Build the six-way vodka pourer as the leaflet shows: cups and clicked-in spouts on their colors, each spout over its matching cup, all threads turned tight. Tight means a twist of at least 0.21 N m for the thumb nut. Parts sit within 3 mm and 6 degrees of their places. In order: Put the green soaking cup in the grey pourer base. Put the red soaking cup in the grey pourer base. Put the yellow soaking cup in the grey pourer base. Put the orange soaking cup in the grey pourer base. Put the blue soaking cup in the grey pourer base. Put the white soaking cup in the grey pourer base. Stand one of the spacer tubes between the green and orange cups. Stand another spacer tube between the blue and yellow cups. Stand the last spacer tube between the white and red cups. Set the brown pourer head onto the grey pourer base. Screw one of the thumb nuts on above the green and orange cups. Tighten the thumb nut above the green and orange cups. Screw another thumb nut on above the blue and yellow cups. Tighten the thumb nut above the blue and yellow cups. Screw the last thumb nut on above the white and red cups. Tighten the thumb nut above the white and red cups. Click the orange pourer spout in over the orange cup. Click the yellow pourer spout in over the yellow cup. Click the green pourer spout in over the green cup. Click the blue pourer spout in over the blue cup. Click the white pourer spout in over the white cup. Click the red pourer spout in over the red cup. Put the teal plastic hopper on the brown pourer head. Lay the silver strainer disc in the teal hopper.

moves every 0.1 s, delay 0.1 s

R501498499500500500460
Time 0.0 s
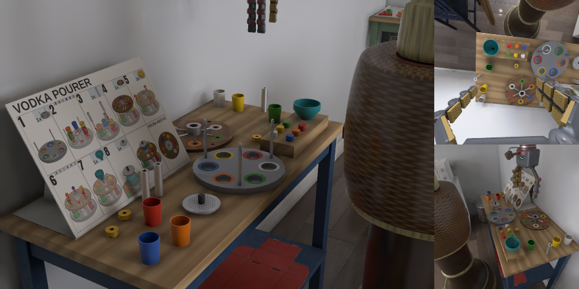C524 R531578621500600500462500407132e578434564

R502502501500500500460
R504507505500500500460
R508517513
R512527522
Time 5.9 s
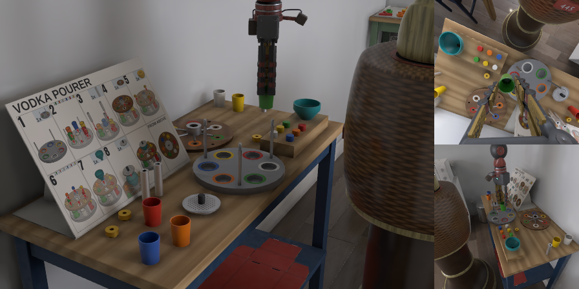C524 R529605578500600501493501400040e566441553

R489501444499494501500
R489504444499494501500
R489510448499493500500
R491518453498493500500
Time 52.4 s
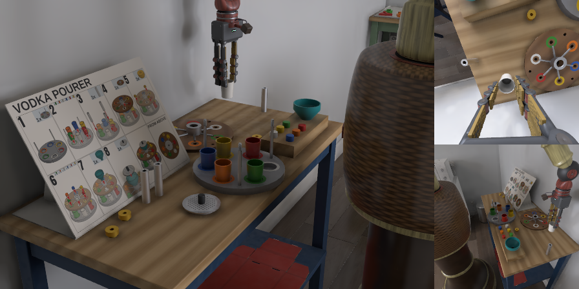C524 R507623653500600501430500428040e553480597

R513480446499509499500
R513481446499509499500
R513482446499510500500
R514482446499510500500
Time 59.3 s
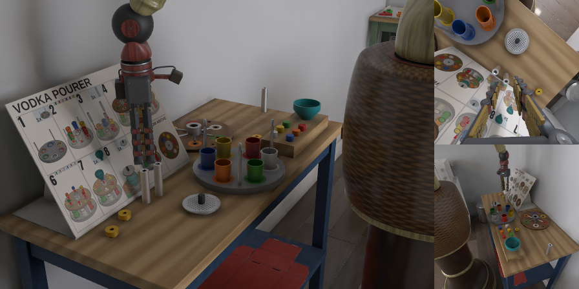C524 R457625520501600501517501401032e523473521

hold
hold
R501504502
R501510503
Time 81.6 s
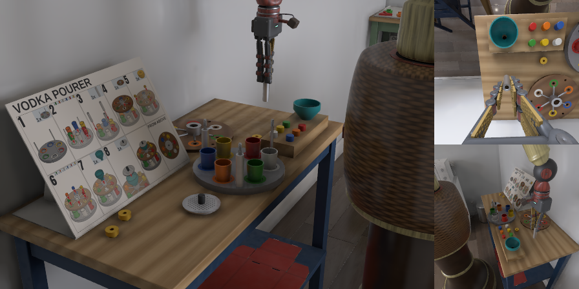C524 R535618641500600501450501414017e569464592

R499478444
R499479444
R498479444
R498480443
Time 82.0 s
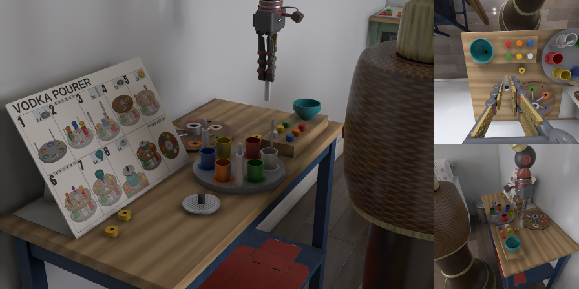C524 R535609619500600501450501414017e569452577

R498481443
R499483443
R499484443
R499485442
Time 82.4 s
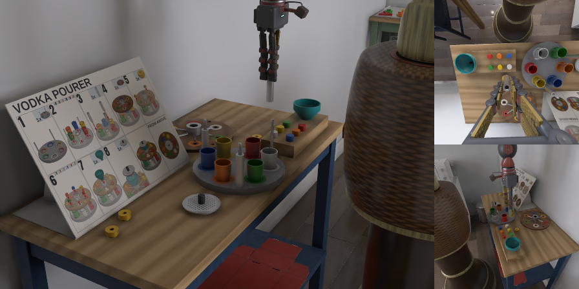C524 R534602593500600501450501414017e572441558

R498487443
R498492448499500500500
R499498457
R500505473
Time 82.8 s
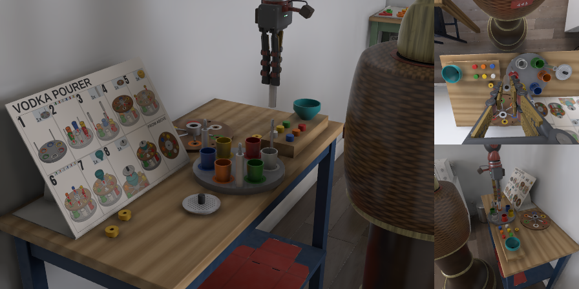C524 R533598573500600501450501414017e574437548

R500510488
R500509498
hold
hold
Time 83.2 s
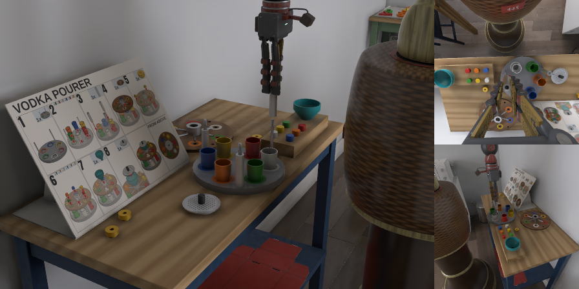C524 R533602568500600500450500414017e571438546

hold
hold
hold
hold
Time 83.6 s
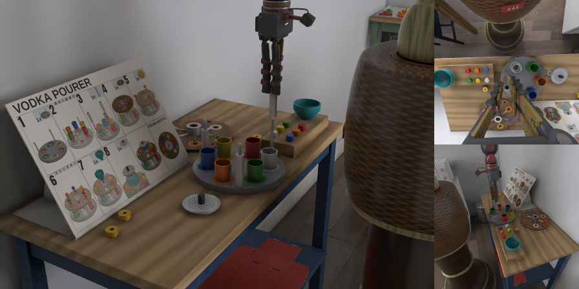C524 R533602568500600500450500414017e571438546

R501499501
hold
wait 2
R501499501
R501502501
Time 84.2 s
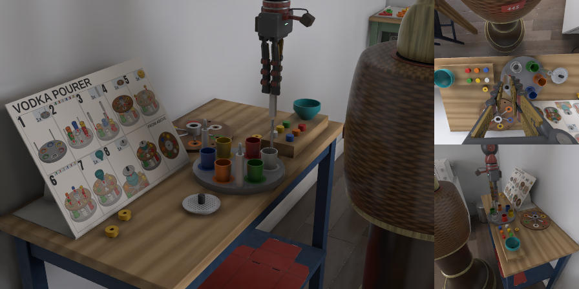C524 R533602568500600500450500414017e571438546

R502504501
R502505501
R501504501
R501504500
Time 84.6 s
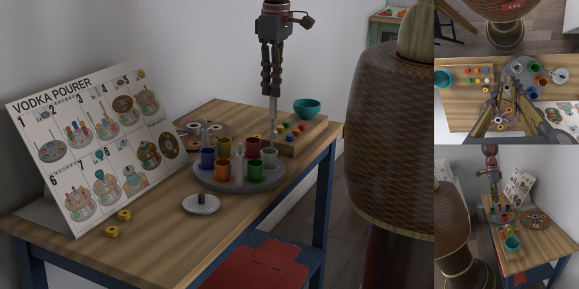C524 R533604569500600500450500414017e570439547

R502503499
hold
hold
hold
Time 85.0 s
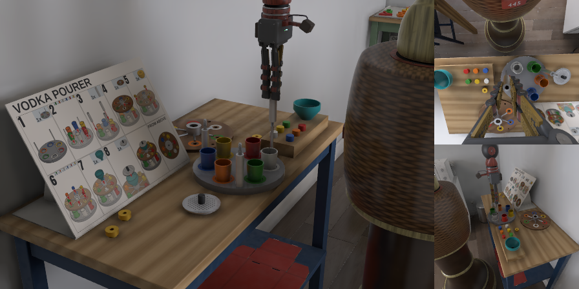C524 R533606569500600500450500414017e569440548

R501506500
R501516501
R501531500
R500540500e469531518
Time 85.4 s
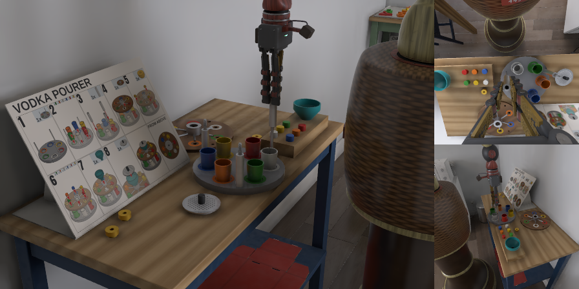C524 R533612569500600500449500414017e564445551

R501544500e467534519
R501539500
R502528500
R501517500
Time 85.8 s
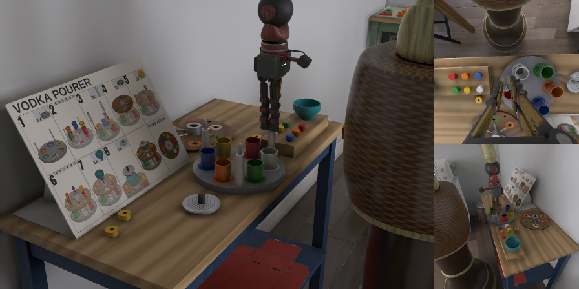C524 R533629569500600500449500414016e553458557

R501507500
hold
hold
R501498500500500500515
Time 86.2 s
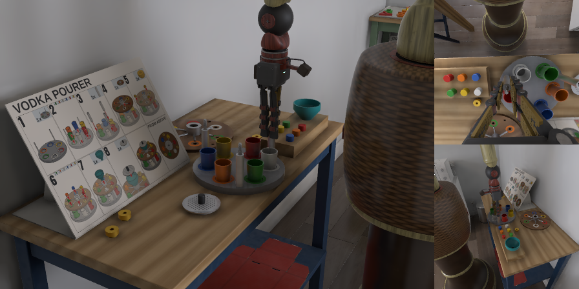C524 R533631569500600500450500414016e552460558

R501497500
hold
hold
hold
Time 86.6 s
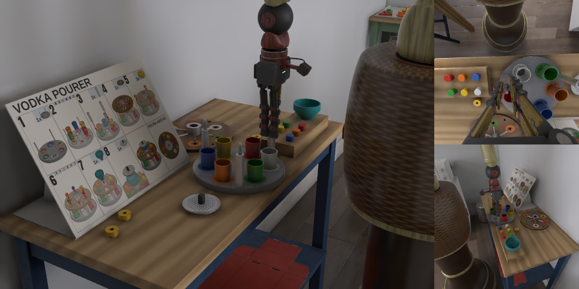C524 R533631569500600500450500414017e552459558

R501498500
R501492500
R501483500
R501468500
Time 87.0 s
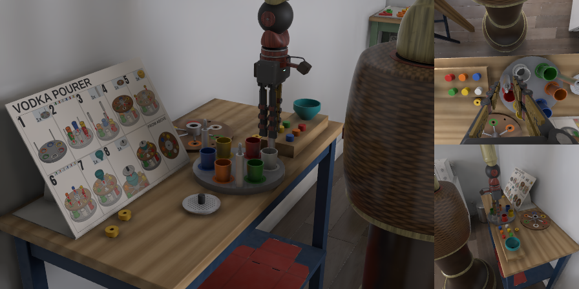C524 R533629569500600500450500414032e552459558

R501459500500500500525
R497461504
R490472510
R478487521
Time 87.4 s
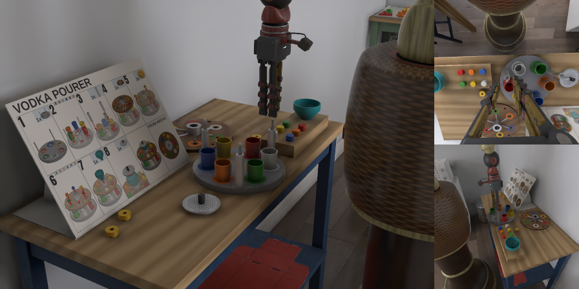C524 R532615570500600500450500414032e561447553

R467498531
R461506537
R460509539
R461512538
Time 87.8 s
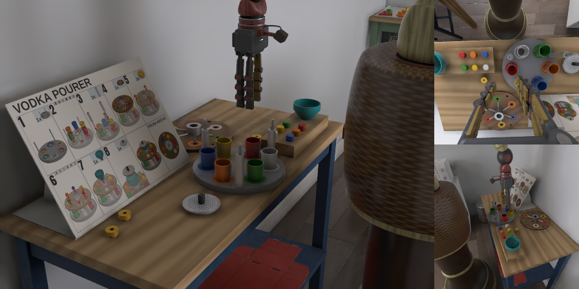C524 R515615585501600499450500414057e555452560

R461513537
R461515536
R462517536
R462520536
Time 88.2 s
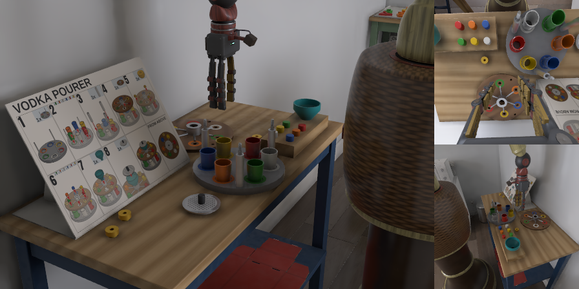C524 R501621598501600499450500414057e547461566

R463522535
R465523532
R470524528
R480520518
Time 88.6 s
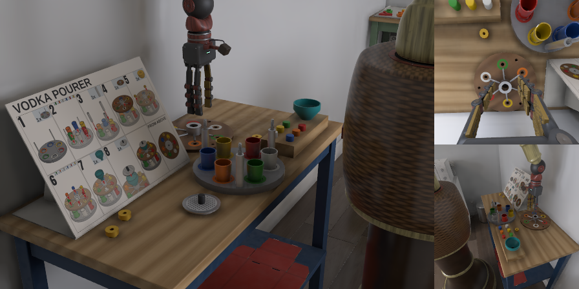C524 R484632614501600499450500414057e536479576

R490515509
R497507502
R500501500
hold
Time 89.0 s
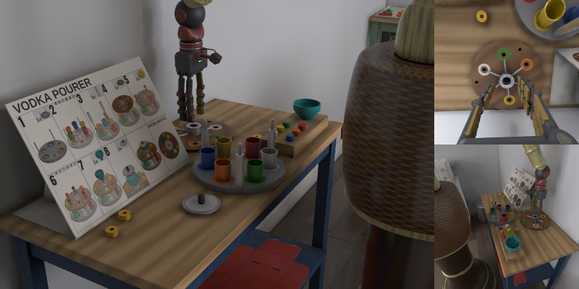C524 R481637616500600500450500414057e534485578

hold
hold
hold
hold
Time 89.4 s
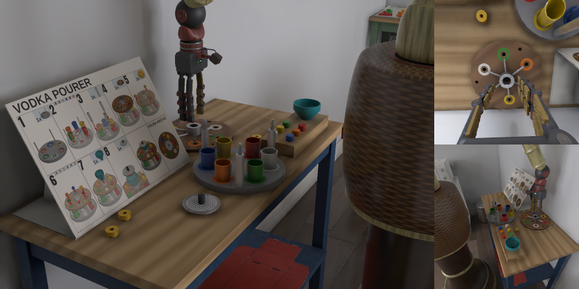C524 R481637616500600500450500414057e534485578

R501498498
hold
hold
hold
R501503500
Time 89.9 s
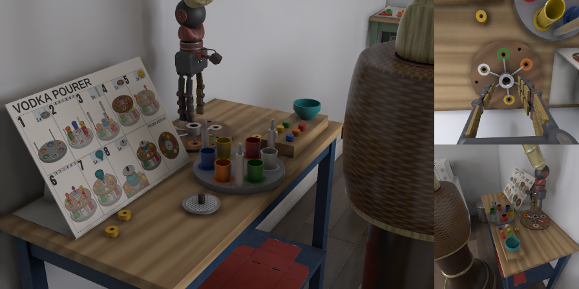C524 R481637616500600500450500414057e534484578

R501508500
R501514500
R500516500500500500477
R501514499
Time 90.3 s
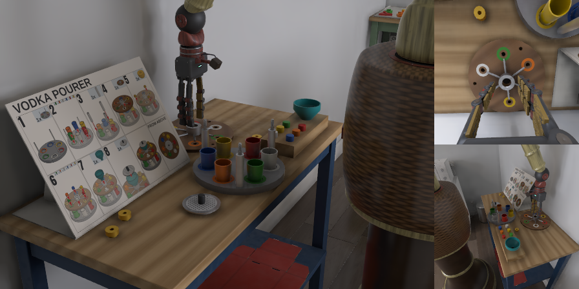C524 R481641616500600500450500414057e533487579

R501508499
R501502499
hold
hold
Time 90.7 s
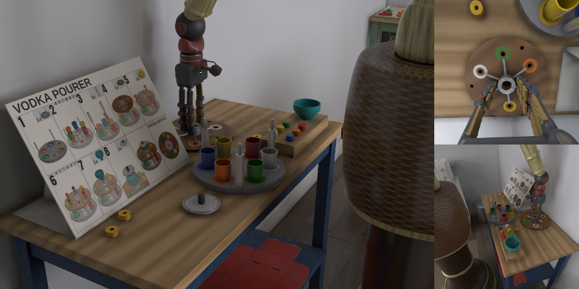C524 R481645616500600500450500414043e532491579

hold
R501491499
R501481499
R501464499501502501500
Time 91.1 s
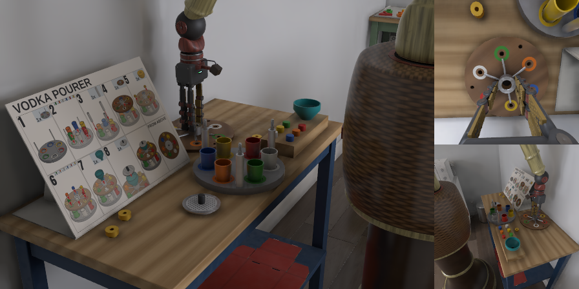C524 R481644616500600500450500414041e533491579

R504450496501506501490
R510443490500509500500
R516445483499510499500
R522451476499511499500
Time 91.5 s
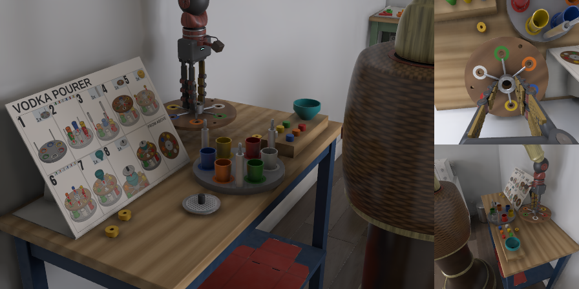C524 R485622613499600500440500420041e540471573

R526457470500511499500
R529464464500511499500
R530469459499511499500
R529475454499511499500
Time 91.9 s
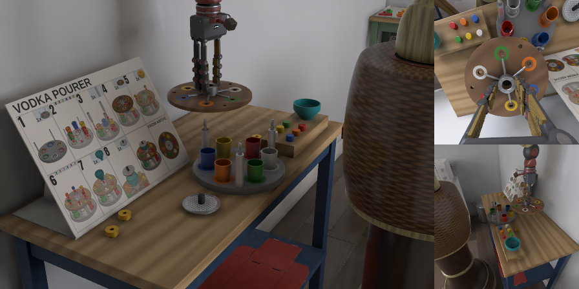C524 R496608599500600501428500430041e550455563

R527479452499511500500
R525485449500511499500
R522489447499511499500
R519496445499511499500
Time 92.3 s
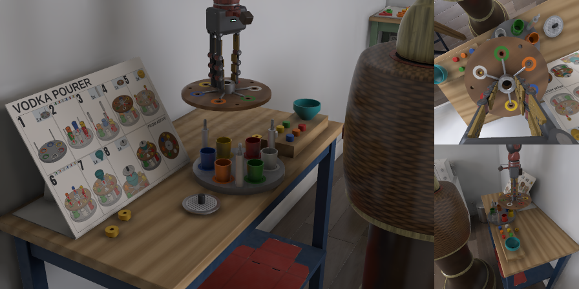C524 R505602581500600501419500441041e556446554

R516502446499511500500
R512510452499511500500
R509517462499509500500
R505519478499506500500
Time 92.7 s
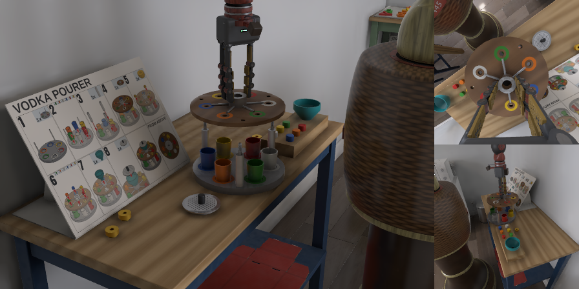C524 R511606559500600501410500456041e557444542

R503517491
R501509499
hold
R501497501
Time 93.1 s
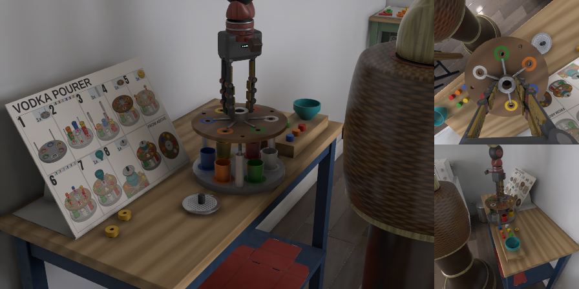C524 R511611556500600500409500458041e554447542

hold
R501497500
hold
hold
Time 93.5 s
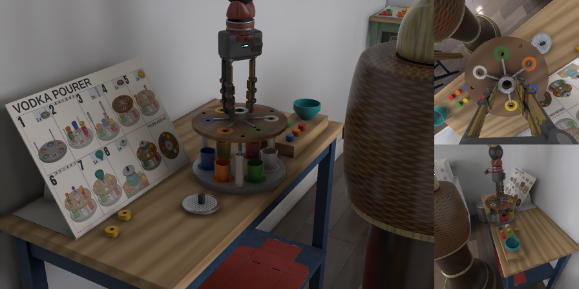C524 R511611556500600500409500458041e554447542

hold
hold
R502499502500502500500
R502501503500503500500
R501502504499504500500
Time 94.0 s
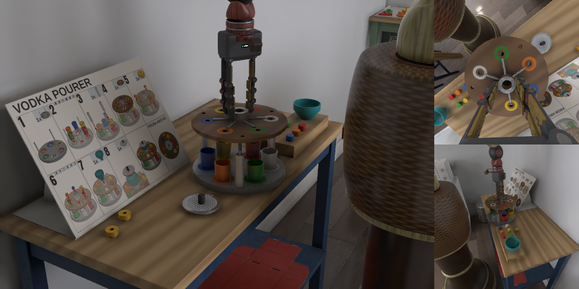C524 R511611557500600500409500459041e554447542

R501502503499504500500
R501502502
R502503501500501501500
R502503500
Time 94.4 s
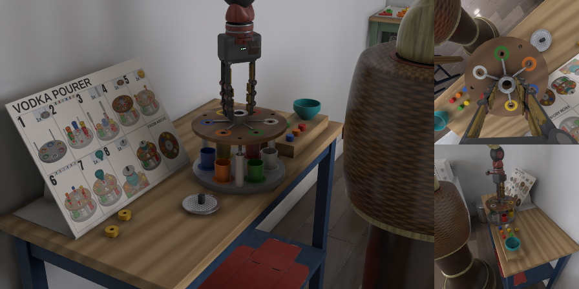C524 R511614557500600499407500463041e552449543

R502503500
R501504501
R501504501
R501503501
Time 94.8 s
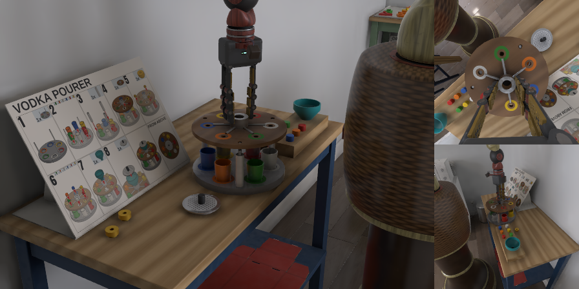C524 R511616557499600499407499463041e551450544

R501503501
R501503501
R502503500
R501503500
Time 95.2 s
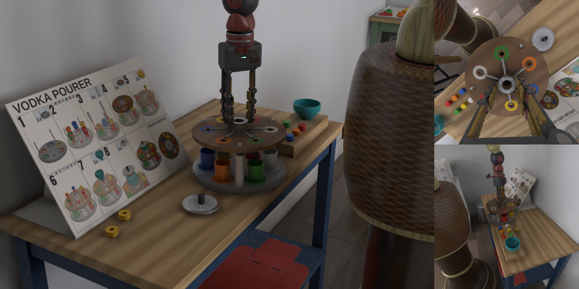C524 R511618557499600499407499463041e550452545

R501505501
R501503501
hold
hold
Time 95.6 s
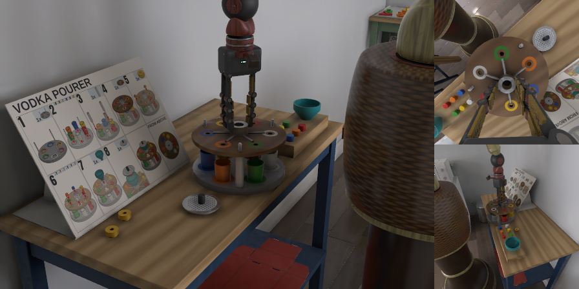C524 R511621557500600499407499463041e548454545

R502498501500500500516
hold
hold
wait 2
R501497500
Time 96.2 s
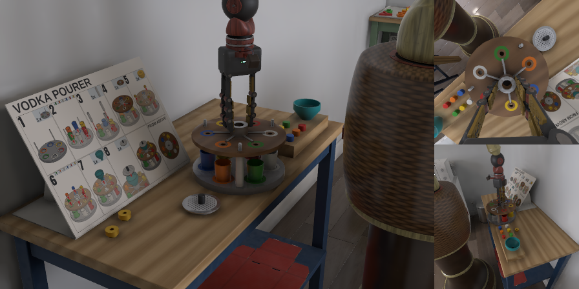C524 R511621558500600499407499463045e548454545

R501492500
R501485499500500500482
R499478497500498500500
R494475492500495500500
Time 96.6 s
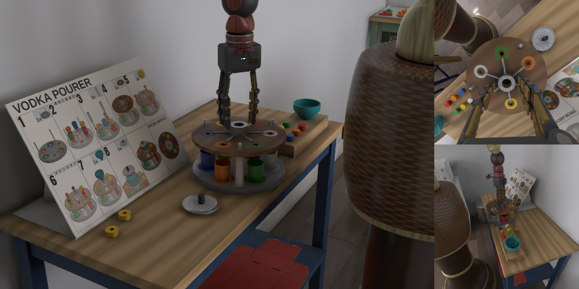C524 R511618557500600499407499463057e550452544

R482481481500489500500
R472490470500484500500
R464498463500481500500
R461500460500480500500
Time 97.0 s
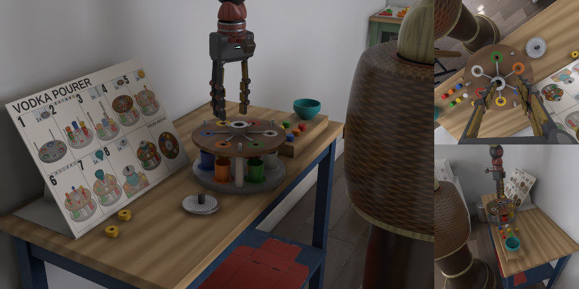C524 R503611548500600500415500447042e549449536

R462503459499479500500
R463505460499479501500
R464506461499479501500
R464507461499479501500
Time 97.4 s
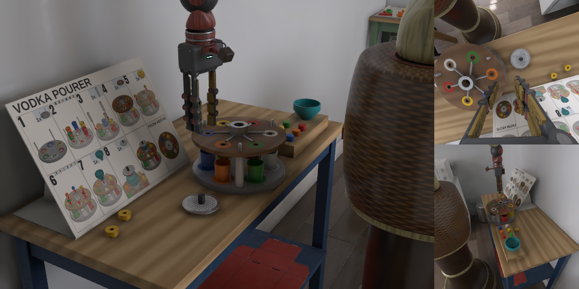C524 R486613531500600500434500425040e540454526

R463509460499479501500
R463511460499480501500
R463512461499480501500
R464514462499479501500
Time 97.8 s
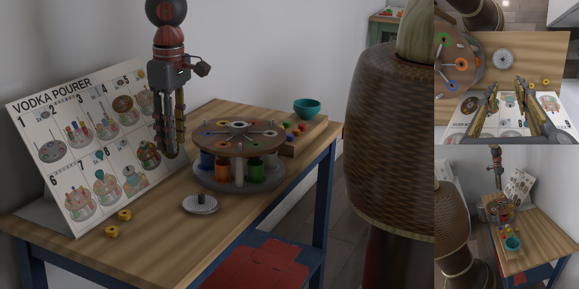C524 R473617516501600500456500410040e533461519

R464515462499479501500
R465518463499480501500
R465520464499480501500
R468525465500480501500
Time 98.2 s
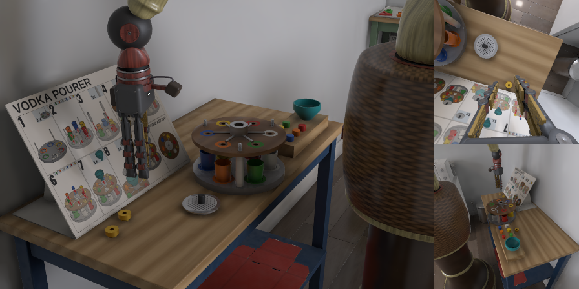C524 R455625498501600500487500401040e521476507

R473530470500480501500
R479532477499482501500
R488527488499488501500
R497519497499494502500
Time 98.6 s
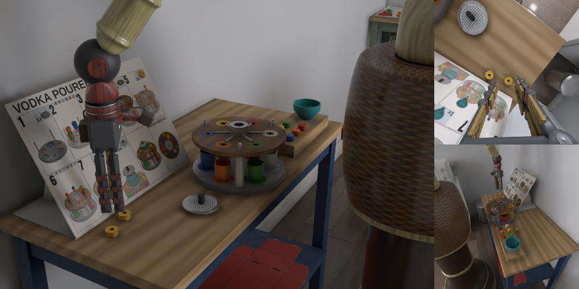C524 R445636487501600501512501401040e515489502

R502509501
hold
hold
hold
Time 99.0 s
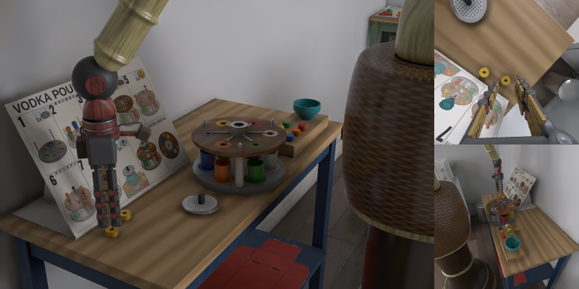C524 R444641486500600500517500401040e514494501

R501503502
R501507503
R502513503
R502515501500500500483
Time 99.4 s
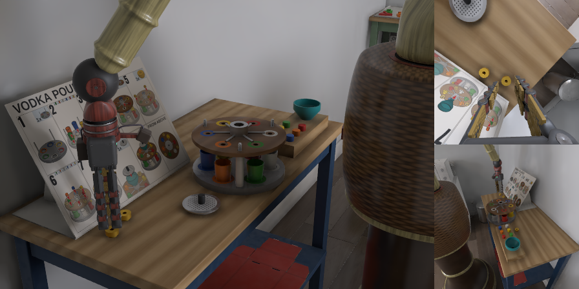C524 R444643486500600500517500401040e513495501

R502513501
R501508500
hold
R502499500
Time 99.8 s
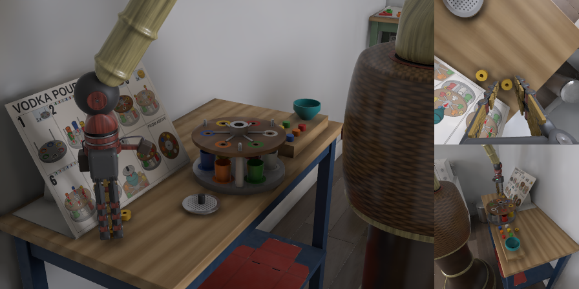C524 R444649486500600500517500401040e512500501

hold
hold
hold
hold
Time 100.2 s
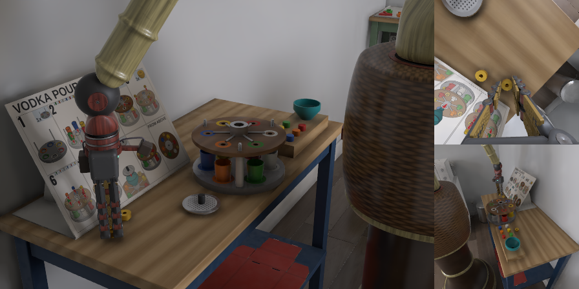C524 R444649486500600500517500401026e512500501

R501498501500500500496
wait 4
R502498501
hold
hold
hold
R502490501500498500500
R504481502500493500500
